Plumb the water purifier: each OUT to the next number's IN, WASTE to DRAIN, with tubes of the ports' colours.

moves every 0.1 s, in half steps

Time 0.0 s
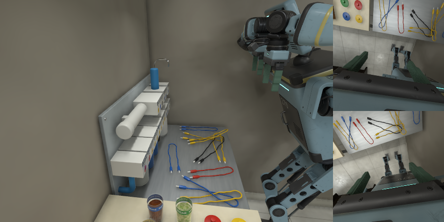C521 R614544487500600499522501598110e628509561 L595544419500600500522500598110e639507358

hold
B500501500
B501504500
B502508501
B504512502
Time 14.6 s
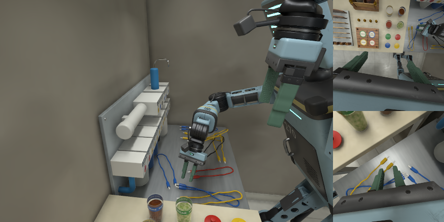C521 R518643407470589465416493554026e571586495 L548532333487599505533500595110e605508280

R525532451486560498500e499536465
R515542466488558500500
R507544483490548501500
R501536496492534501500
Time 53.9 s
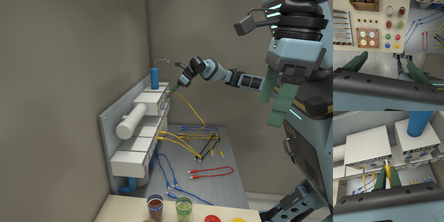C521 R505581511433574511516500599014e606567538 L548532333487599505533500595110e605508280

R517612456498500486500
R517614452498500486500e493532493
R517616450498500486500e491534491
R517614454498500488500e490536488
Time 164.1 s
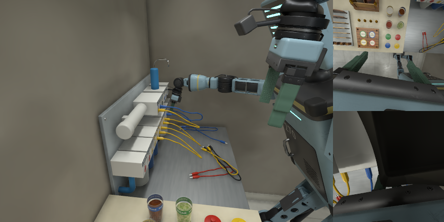C521 R505625561470595497515508599014e589569527 L548532332487599505533500595110e605508280

R502502500
R506502501502502502500
R516502498503502508500
R529500496502502512500
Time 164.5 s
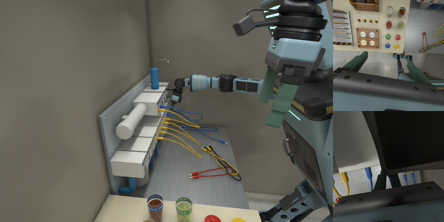C521 R505625561465594499516507598014e595569531 L547532333487599505532500595110e605508280

R539498494501502506500
R548496493
R533496495
R512500498
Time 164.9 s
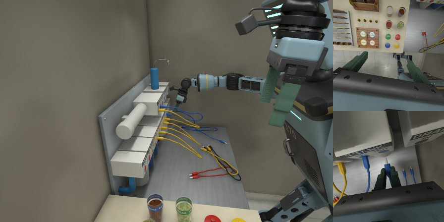C521 R512624560463593500517507598014e606569538 L548532332487599505533500595110e605508280

R502504498
hold
hold
hold
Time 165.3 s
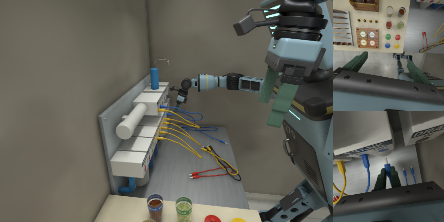C521 R512625560463593500517507598014e607569539 L548532333487599505533500595110e605508280

hold
R488500502498498498500
R477500505499498496500
R473500504501500496500
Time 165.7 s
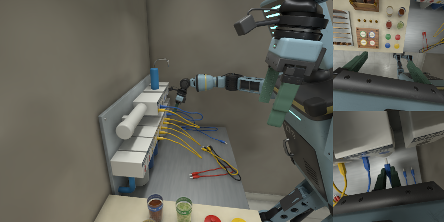C521 R510625560464593498516508598014e603569536 L548532333487599505533500595110e605508280

R475500504
R477500505
R479500503
R477498505501502504500
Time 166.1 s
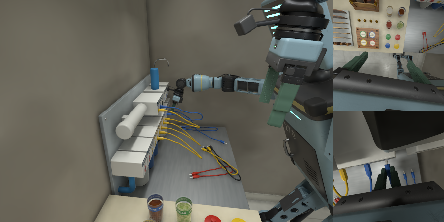C521 R506625561466594499516507598014e594569531 L548532332487599505533500595110e605508280

R469500506501502508500
R467498507503502510500
R465498507504502513500
R464498509
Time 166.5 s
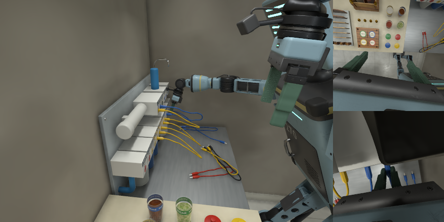C521 R504625561465594499516507598014e593570529 L549532332487599505533500595110e605508280

hold
hold
hold
R471498506
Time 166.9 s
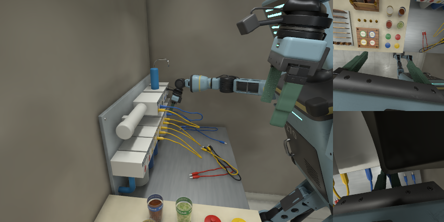C521 R504625561464593499516507598014e592570529 L548532332487599505533500595110e605508280

hold
R475498504
R488498502501502504500
R502498500500502500500
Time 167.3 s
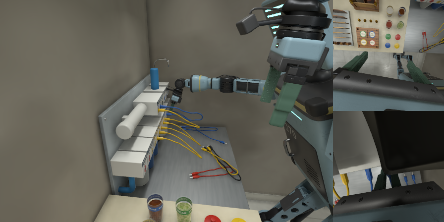C521 R503625561465594499516507598014e592570529 L548532332487599505533500595110e605508280

R504500501500500498500
hold
R502500498500500500500
hold
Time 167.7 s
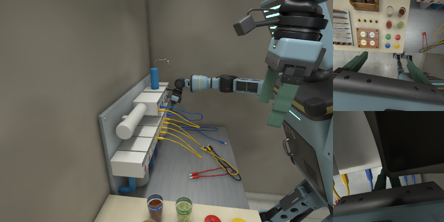C521 R503625561465594499516507598014e593570530 L547532333487599505532500595110e605508280

hold
R504500501498500500512
hold
hold
